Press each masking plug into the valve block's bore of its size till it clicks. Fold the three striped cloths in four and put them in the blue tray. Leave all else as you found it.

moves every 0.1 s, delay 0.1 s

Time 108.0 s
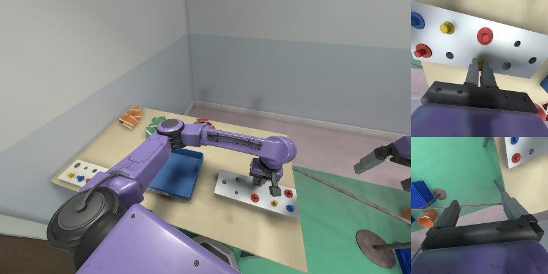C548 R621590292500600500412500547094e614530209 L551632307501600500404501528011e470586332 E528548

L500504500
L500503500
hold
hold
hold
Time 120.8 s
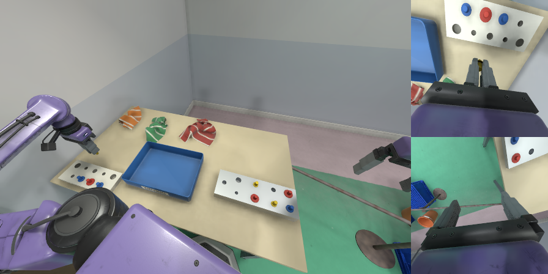C548 R621590292500600500412500547094e614530209 L385617337500600500404499528011e376570252 E528548

L556498514
L556498513
L557498511
L557498509
L557499507
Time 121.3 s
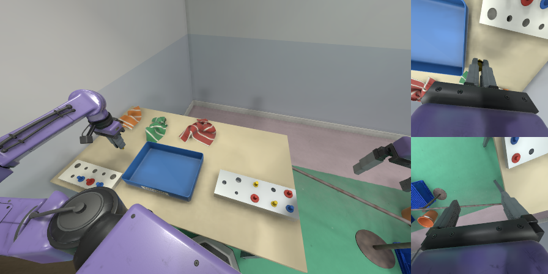C548 R621590292500600500412500547094e614530209 L410616342500600500404500528011e375567265 E528548

L557499506
L558499504
L557499502
L557499500
L557499497
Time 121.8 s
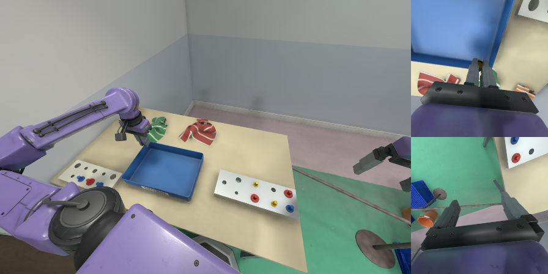C548 R621590292500600500412500547094e614530209 L437616344500600500404500528011e377567283 E528548

L558499493
L557500490
L556500486
L554500481
L552500477
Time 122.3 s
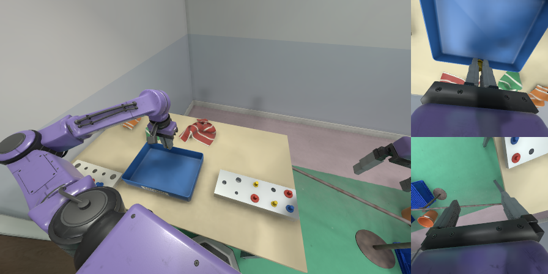C548 R621590292500600500412500547094e614530209 L463615340500600500404500528011e386572303 E528548

L551501473
L549501470e535512535
L548501468
L547502467
L547502466
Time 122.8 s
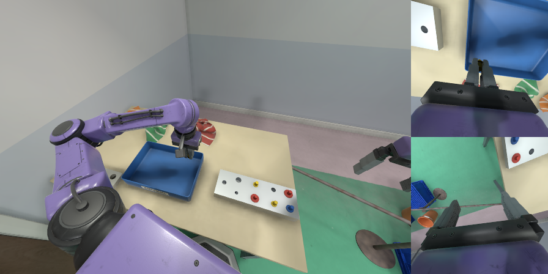C548 R621590292500600500412500547094e614530209 L485616327500600501404500528011e401577320 E528548

L546502466e549504528
L546502466e553503525
L547503466e556504522
L548504468e558501518
L549506470e559501513
